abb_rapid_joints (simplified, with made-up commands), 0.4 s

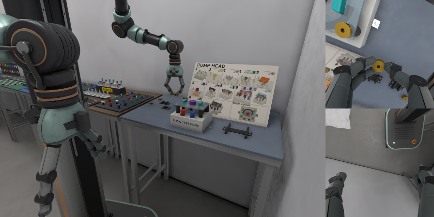R joints -44 19 125 13 -80 -79, 182 -289 138, 0 0 -100, 0 100 0, 126, tips 0 -75 146, 12 74 147, -12 74 147. L joints -31 39 110 34 -75 15, 259 392 123, 0 0 -100, -100 -4 0, 14, tips 0 16 145, 12 -16 146, -12 -16 146. Torso joints 945. Base. Camera 412 -512 374, -22 91 -35, 97 23 -2
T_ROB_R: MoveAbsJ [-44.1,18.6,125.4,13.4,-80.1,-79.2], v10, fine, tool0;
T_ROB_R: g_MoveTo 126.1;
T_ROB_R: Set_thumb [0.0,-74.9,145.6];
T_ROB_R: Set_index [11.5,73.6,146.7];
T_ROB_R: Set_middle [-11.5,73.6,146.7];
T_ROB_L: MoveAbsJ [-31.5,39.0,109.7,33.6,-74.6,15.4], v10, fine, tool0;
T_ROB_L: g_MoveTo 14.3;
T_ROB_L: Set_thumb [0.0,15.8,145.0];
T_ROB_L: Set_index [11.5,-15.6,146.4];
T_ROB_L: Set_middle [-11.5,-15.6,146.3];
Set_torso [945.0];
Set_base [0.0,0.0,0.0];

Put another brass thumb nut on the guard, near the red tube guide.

T_ROB_R: MoveAbsJ [-44.1,18.6,125.3,13.5,-80.1,-79.2], v10, fine, tool0;
T_ROB_L: MoveAbsJ [-24.5,17.5,115.8,15.6,-90.3,1.6], v300, fine, tool0;
T_ROB_L: g_MoveTo 0.0;
T_ROB_L: Set_thumb [0.0,6.5,141.4];
T_ROB_L: Set_index [11.5,-8.6,144.2];
T_ROB_L: Set_middle [-11.5,-8.2,143.9];
